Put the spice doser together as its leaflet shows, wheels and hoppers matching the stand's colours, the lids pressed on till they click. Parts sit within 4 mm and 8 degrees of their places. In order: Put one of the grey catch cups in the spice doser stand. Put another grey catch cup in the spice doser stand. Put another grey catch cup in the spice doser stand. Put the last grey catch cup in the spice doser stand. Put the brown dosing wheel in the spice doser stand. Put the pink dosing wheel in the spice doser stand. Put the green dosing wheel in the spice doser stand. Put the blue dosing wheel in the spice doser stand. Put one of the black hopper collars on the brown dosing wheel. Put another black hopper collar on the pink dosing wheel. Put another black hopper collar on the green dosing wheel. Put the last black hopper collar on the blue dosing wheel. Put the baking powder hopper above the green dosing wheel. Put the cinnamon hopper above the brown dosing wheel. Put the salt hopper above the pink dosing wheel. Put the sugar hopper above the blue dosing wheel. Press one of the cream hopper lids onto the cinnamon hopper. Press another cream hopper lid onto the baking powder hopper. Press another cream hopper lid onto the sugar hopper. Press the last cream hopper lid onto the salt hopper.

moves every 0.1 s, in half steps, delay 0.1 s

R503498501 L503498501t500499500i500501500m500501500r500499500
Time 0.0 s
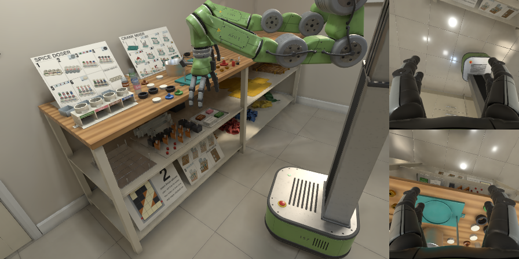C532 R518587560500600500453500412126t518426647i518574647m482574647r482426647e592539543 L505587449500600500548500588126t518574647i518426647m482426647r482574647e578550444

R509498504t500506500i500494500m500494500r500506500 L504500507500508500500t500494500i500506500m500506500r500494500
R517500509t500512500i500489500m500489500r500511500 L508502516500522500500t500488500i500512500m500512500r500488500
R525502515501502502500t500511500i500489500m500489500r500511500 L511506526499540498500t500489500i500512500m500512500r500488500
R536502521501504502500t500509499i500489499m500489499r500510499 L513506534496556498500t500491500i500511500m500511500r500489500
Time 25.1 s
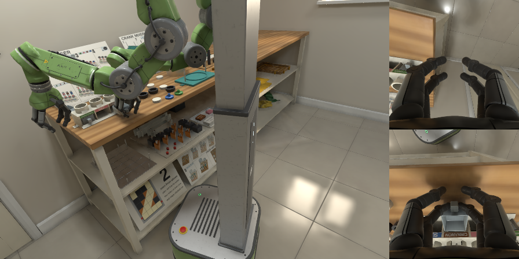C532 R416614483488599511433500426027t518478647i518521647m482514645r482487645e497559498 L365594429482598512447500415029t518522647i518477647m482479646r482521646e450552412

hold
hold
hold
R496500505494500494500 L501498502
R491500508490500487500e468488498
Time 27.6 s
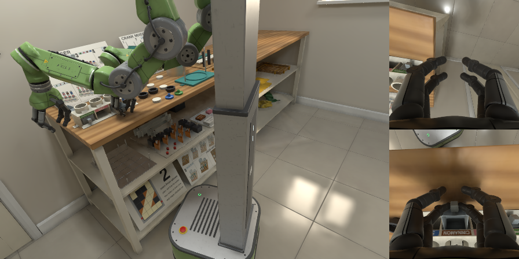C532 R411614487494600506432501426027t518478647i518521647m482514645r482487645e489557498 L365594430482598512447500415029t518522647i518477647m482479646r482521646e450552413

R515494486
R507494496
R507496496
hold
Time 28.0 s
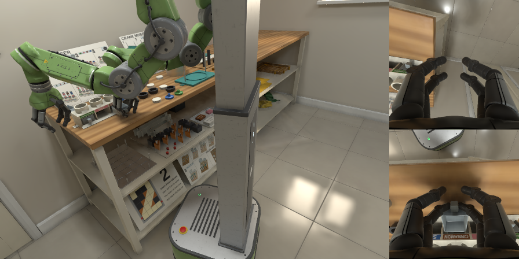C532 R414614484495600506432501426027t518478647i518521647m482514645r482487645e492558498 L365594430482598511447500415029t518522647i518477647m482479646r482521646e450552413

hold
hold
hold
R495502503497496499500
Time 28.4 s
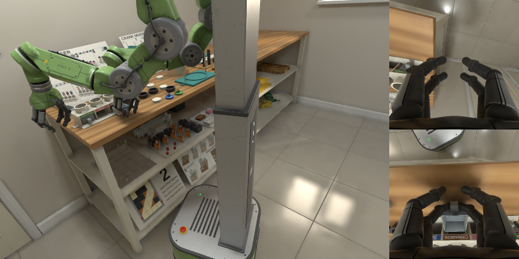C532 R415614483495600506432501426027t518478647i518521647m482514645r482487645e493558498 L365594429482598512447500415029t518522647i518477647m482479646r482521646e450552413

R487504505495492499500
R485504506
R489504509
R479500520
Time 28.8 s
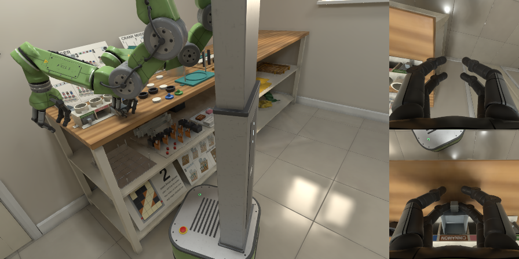C532 R412615484496600503435500424027t518478647i518521647m482514645r482487645e491557498 L365594429482598511447500415029t518522647i518477647m482479646r482521646e450552413

R467498534
R453498547
R448500550
R452500545501500502500
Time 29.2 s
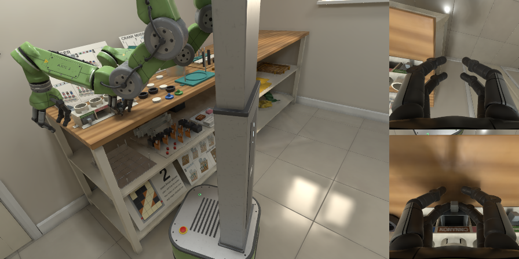C532 R405615491496600503435499424027t518478647i518521647m482514645r482487645e485557499 L365594429482598512447500415029t518522647i518477647m482479646r482521646e450552413

R463500536502500503500
R480500521
hold
hold
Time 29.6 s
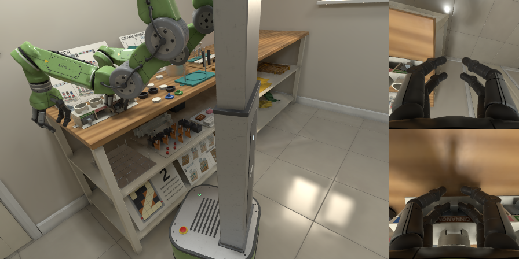C532 R400615496495600504434500425027t518478647i518521647m482513645r482487645e480555499 L366594429482598512447500415029t518522647i518477647m482479646r482521646e450552412

R486500515500496500500
hold
hold
R501498502499496498500
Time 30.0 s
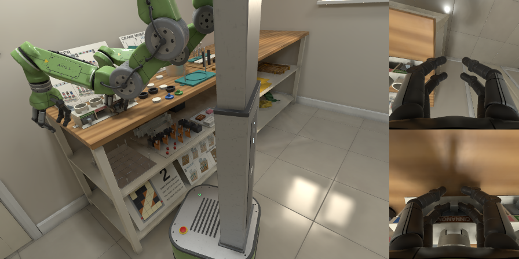C532 R400615496494600505434500425027t518478647i518521647m482513645r482487645e480556499 L365594429482598512447500415029t518522647i518477647m482479646r482521646e450552413

R516496488
R536496467496496498500
R553498452
R558498449
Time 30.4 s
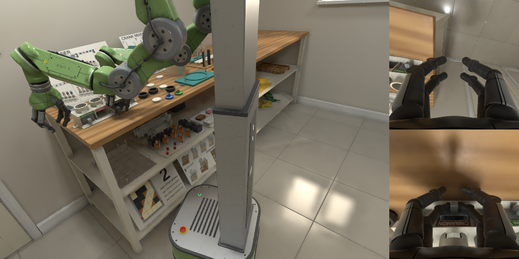C532 R404615492495600504435499424027t518478647i518521647m482513645r482487645e483556499 L364595430482598511447500415029t518522647i518477647m482479646r482521646e450552413

R554498454
R535498470
R517496485499500498500
R506496494
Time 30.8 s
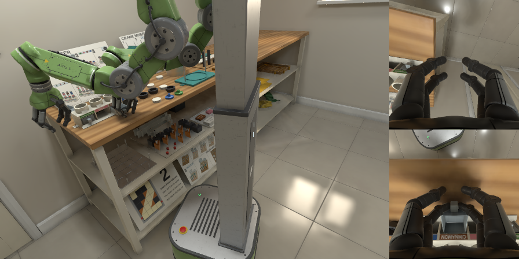C532 R413614484495600504435499424027t518478647i518521647m482513645r482487645e491558498 L365594429482598512447500415029t518522647i518477647m482479646r482521646e450552413

R505498497
R506498499
hold
hold
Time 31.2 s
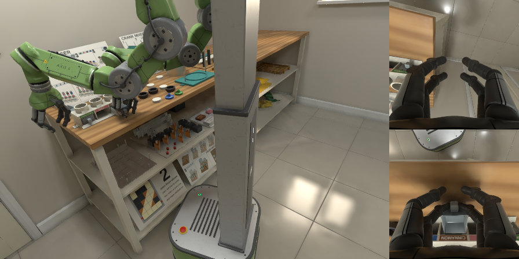C532 R413614483495600503435500424027t518478647i518521647m482513645r482487645e491558498 L365594430482598511447500415029t518522647i518477647m482479646r482521646e450552413

hold
R504498502496502498500
R505498504494502494500
R501500506494502494500
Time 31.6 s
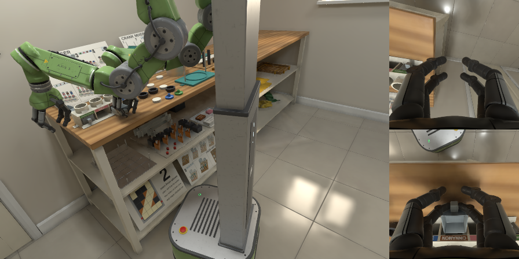C532 R414614483497600502435499424027t518478647i518521647m482513645r482487645e491558498 L365594429482598512447500415029t518522647i518477647m482479646r482521646e450552413

R495504508
R482502520
R467500534
R453498547
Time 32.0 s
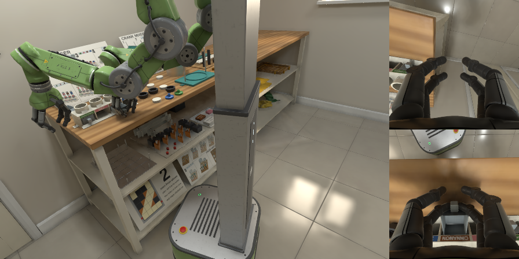C532 R411614486499600500434499425027t518478647i518521647m482513645r482487645e489557498 L365594429482598512447500415029t518522647i518477647m482479646r482521646e450552413

R448498550
R451498546501500502500
R462502537504500502500
R481502523
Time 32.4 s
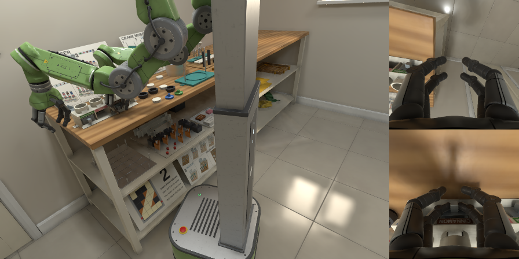C532 R401614495499600500434499425027t518478647i518521647m482513645r482487645e480555500 L365594430482598511447500415029t518522647i518477647m482479646r482521646e450552413

hold
hold
hold
R505496497497500499500
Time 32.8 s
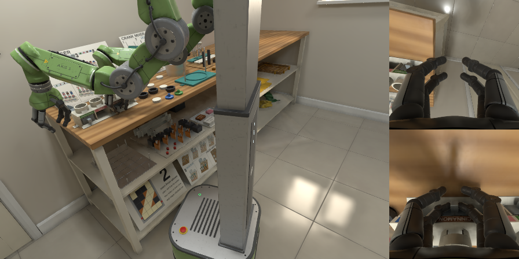C532 R400615496498600502434500425027t518478647i518521647m482514645r482487645e478555500 L365594429482598512447500415029t518522647i518477647m482479646r482521646e450552412

R522494482
R541496464
R557498452
R560498448e545502494 Le500502500
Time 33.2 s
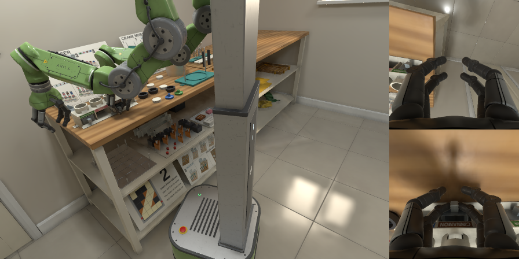C532 R405614492498600501434500425027t518478647i518521647m482514645r482487645e482556499 L364594430482598511447500415029t518522647i518477647m482479646r482521646e450552413

R552500455
R532498472
R516498488
R507496496
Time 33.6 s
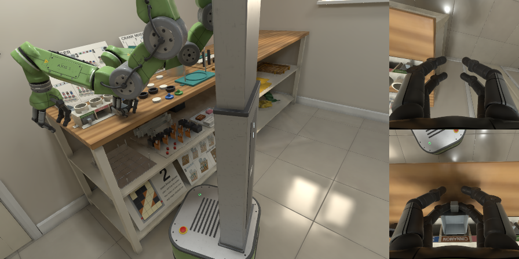C532 R414614484498600501434500425027t518478647i518521647m482514645r482487645e490557498 L365594429482598512447500415029t518522647i518477647m482479646r482521646e450552413

R505496497
R505496497
hold
hold
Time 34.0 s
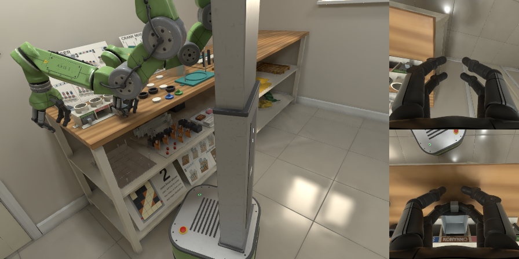C532 R415613483498600501434500425027t518478647i518521647m482514645r482487645e491557498 L365594430482598511447500415029t518522647i518477647m482479646r482521646e450552413

hold
R500504504503500505500
R500508507508500509500
R501510509
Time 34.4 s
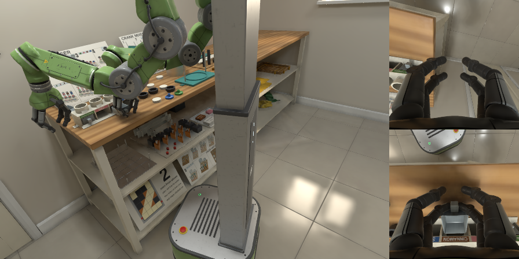C532 R414614484496600502434499425027t518478647i518521647m482514645r482487645e492557498 L365594429482598512447500415029t518522647i518477647m482479646r482521646e450552413

R494506510502500503500
R480502521
R464498533
R452498545
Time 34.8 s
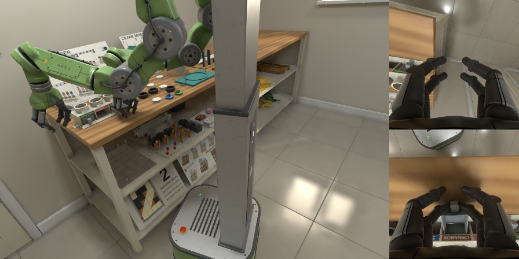C532 R411615487494600504434499425027t518478647i518521647m482514645r482487645e492558498 L365594429482598512447500415029t518522647i518477647m482479646r482521646e450552413

R448498550
R453500547501500502500
R464502538502500503500
R481502523
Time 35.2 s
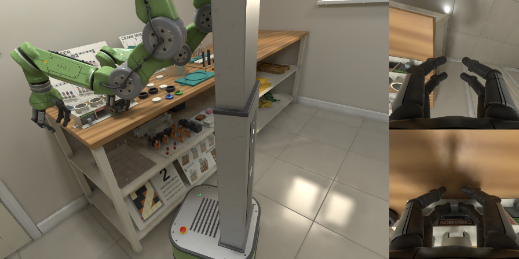C532 R401615496494600504434499425027t518478647i518521647m482514645r482487645e483556499 L365594429482598512447500415029t518522647i518477647m482479646r482521646e450552413

hold
hold
hold
R508500498
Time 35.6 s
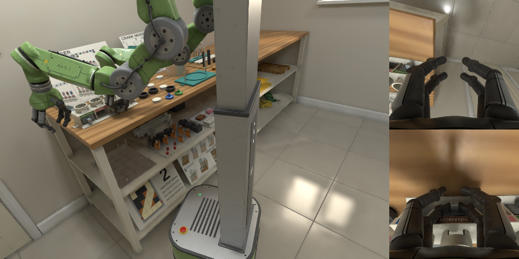C532 R400615496493600505434499425027t518478647i518521647m482514645r482487645e481556500 L365594429482598512447500415029t518522647i518477647m482479646r482521646e450552412

R525498483499500498500
R544500464
R557500452
R559498451
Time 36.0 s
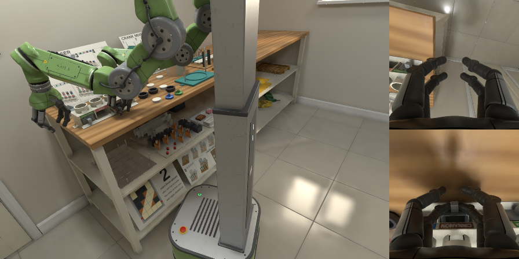C532 R405615492494600505434499425027t518478647i518521647m482514645r482487645e485557499 L364594430482598511447500415029t518522647i518477647m482479646r482521646e450552413

R552498458
R534498471
R517496485
R506496494
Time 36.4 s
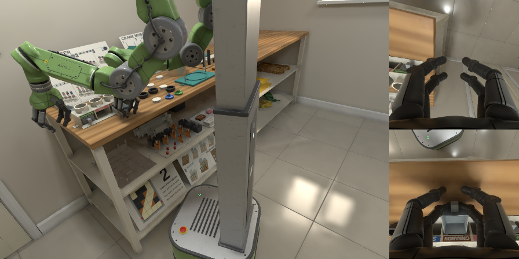C532 R414615484493600505434499425027t518478647i518521647m482514645r482487645e493558498 L365594429482598512447500415029t518522647i518477647m482479646r482521646e450552413

R505496497
hold
hold
hold
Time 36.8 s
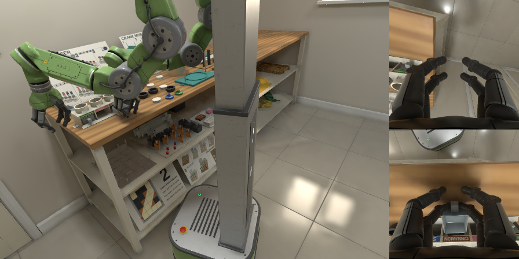C532 R415614484494600504434499425027t518478647i518521647m482514645r482487645e494558498 L365594430482598511447500415029t518522647i518477647m482479646r482521646e450552413

hold
R505494492501500502500
R506492487502500503500
R504496491
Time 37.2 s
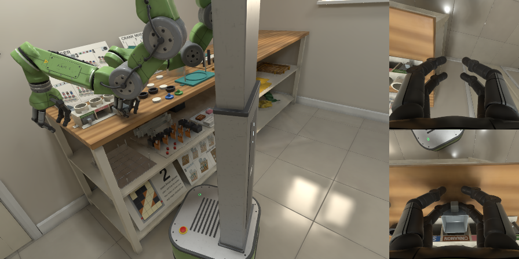C532 R415614483493600505434499425027t518478647i518521647m482514645r482487645e494558498 L365594429482598512447500415029t518522647i518477647m482479646r482521646e450552413

R497502502501498502500
R482502520
R465498535
R452496548
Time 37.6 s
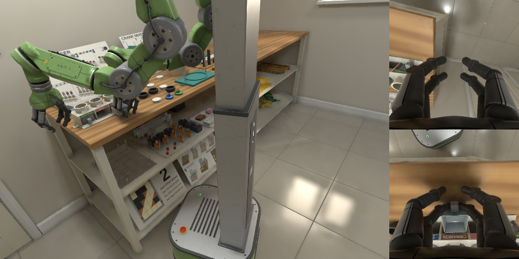C532 R413614484492600505434499425027t518478647i518521647m482514645r482487645e493558498 L365594429482598512447500415029t518522647i518477647m482479646r482521646e450552413

R448498550
R452500545501500502500
R463502536502500503500
R480500521
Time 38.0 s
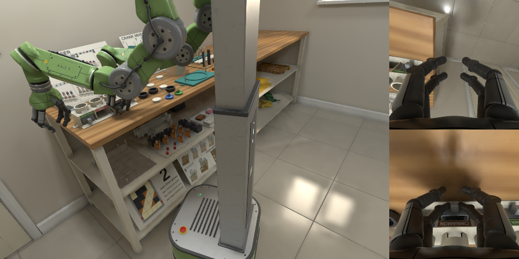C532 R402614494492600505434499425027t518478647i518521647m482514645r482487645e485557499 L365594430482598511447500415029t518522647i518477647m482479646r482521646e450552413

hold
R503498501
R503498501501500502500
Rm500504499r500495500
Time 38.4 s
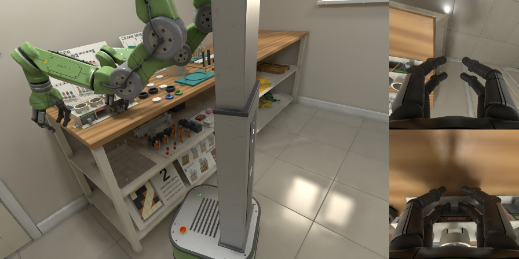C532 R401614495491599506434499425027t518478647i518521647m482514645r482487645e483556499 L365594429482598512447500415029t518522647i518477647m482479646r482521646e450552413

Rm500508499r500492499
Rm500508498r500492498
Rm500509499r500492498
Rm500504501r500490499
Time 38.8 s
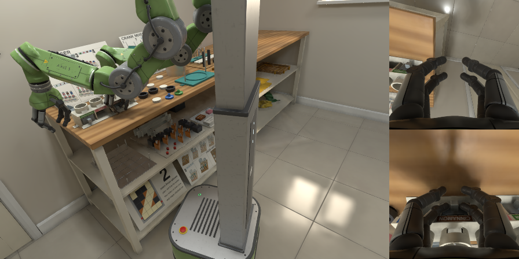C532 R401614495491599506434499425027t518478647i518521647m482521644r482481643e483556499 L365594429482598512447500415029t518522647i518477647m482479646r482521646e450552413

Rm500501501r500490501
Rr500493503
Rm500498501r500504503
Rr500507503
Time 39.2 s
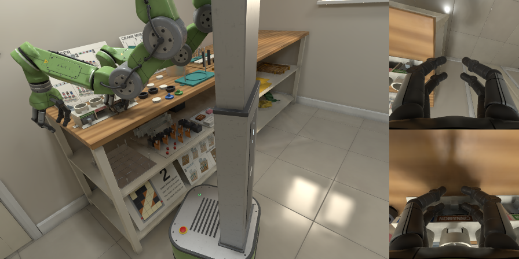C532 R401614495491599506434499425027t518478647i518521647m482523644r482471645e483556499 L365594429482598512447500415029t518522647i518477647m482479646r482521646e450552413

Rr500508502
Rr500510500
Rr500512498
Rr500511496
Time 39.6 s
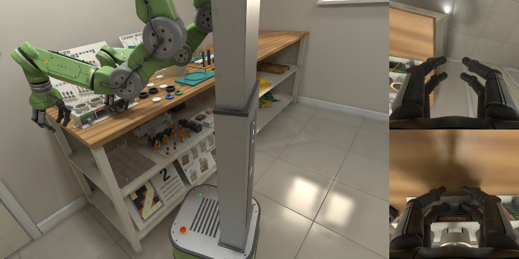C532 R401614496491599506434499425027t518478647i518521647m482522645r482481647e483556499 L365594429482598512447500415029t518522647i518477647m482479646r482521646e450552413

R503496498r500502497 L502498503t501499499i500501499
R509480492r500492498 L497496518
R520458486r500492498 L490492541i500501500
R527430484r500491501 L482488567
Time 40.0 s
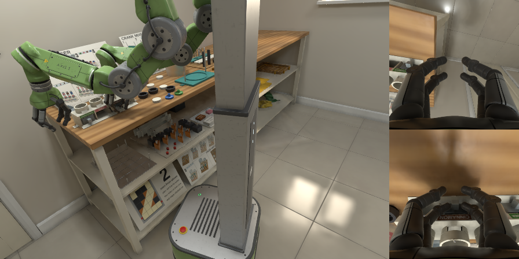C532 R402612495491599506434499425027t518478647i518521647m482522645r482483643e484556499 L364594432482598511447500415027t519521646i518478646m482479646r482521646e450552413

R529410490m500500501r500496503 L476486589
R512398523r500499503 L469482607
R489404563501498497500m500499501r500501502 L466482618
R465430598501496497500 L463482622
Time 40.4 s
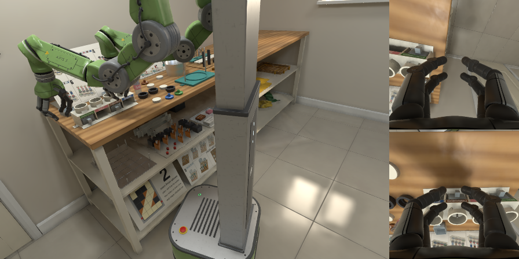C532 R405594496490599506435498424027t518478647i518521647m482522646r482478646e486553499 L358591450482598511447500415027t519521646i518479647m482479646r482521646e442549419

R448458615501496497500e440456531 L462484623e467482534
R438484623501496497500 L462490623
R437498624502494499500 L463498622
R439522620 L465512621
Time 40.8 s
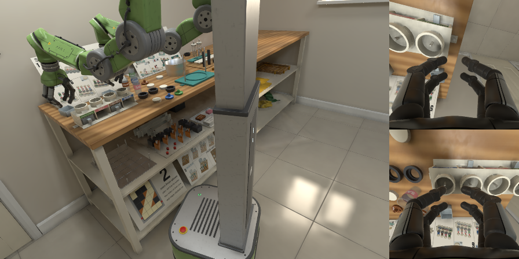C532 R394587519492600506437499422027t518478647i518521647m482521646r482478646e475545505 L350589475482598511447500415027t519521646i518479647m482479646r482521646e430543431

R443540611503496501500 L469532612
R458562586 L476552584
R473572556501498502500 L486564555
R489568525 L496560524
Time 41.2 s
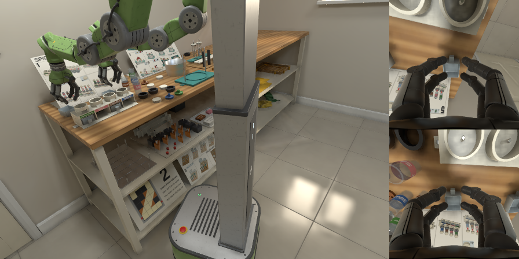C532 R383597539493600506439500421027t518478647i518521647m482521646r482478646e463542514 L344597496483598510447500415027t519521646i518479647m482479646r482521646e419534445

R498550508 L500546507
R502528499 L502526496
hold
hold
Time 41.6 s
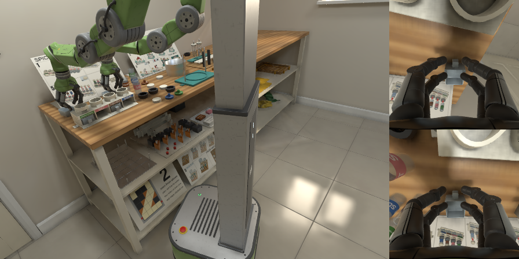C532 R382605542492600506439500421027t518478647i518521647m482521646r482478646e461544515 L343605498482598511447500415027t519521646i518479647m482479646r482521646e417533447

L501500497
hold
hold
hold
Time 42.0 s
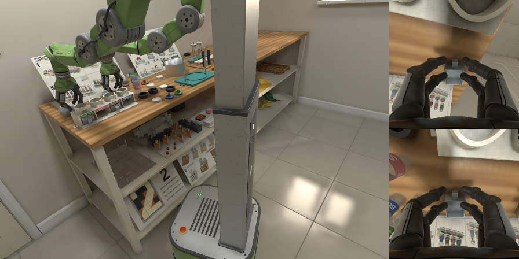C532 R382606542492599506439500421027t518478647i518521647m482521646r482478646e461545515 L343606498482598511447500415027t519521646i518479647m482479646r482521646e417533447

R502498496 L504498495
R504496495 L504496495
L504496495
hold
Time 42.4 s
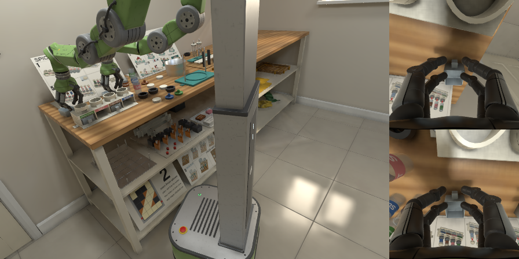C532 R382605541492599506439500421027t518478647i518521647m482521646r482478646e462545515 L343606498482598511447500415027t519521646i518479647m482479646r482521646e418534447

hold
L502498499
R499508498 L503506498
R498522497 L503520498499498498500
R498534497 L505534497
